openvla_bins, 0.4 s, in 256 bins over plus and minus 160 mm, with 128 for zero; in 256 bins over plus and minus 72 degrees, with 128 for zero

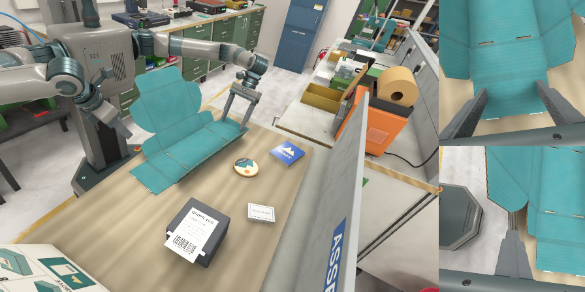R -304 -40 746, 19 46 87, 77 48 -42, 0. L 58 -105 1001, -38 87 30, -77 -48 43, 90. Base. Camera 584, 12 -76 -64

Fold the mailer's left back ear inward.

129 147 141 133 132 125 0 128 128 128 128 128 128 179 128 128 128
